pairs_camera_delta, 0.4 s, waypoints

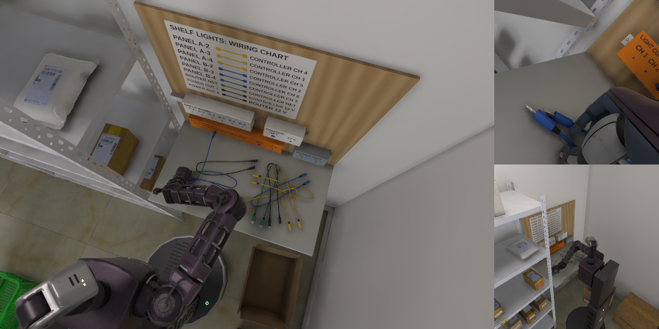R -278 58 1154, 0 26 97, 10 -96 26, 8, tips 13 25 104, 13 54 106, 6 37 63, -8 34 56, -18 33 50. Base. Camera 1977, 1 -33 -94

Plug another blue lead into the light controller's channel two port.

position x=-32 y=-3 z=+2 grip=+1 thumb thumb_x=+0 thumb_y=+0 thumb_z=+0 index index_x=+0 index_y=+0 index_z=+0 middle middle_x=+0 middle_y=+0 middle_z=+0 ring ring_x=+0 ring_y=+0 ring_z=+0 little little_x=+0 little_y=+0 little_z=+0 | base forward=+0 left=+0 turn_left=+0.0
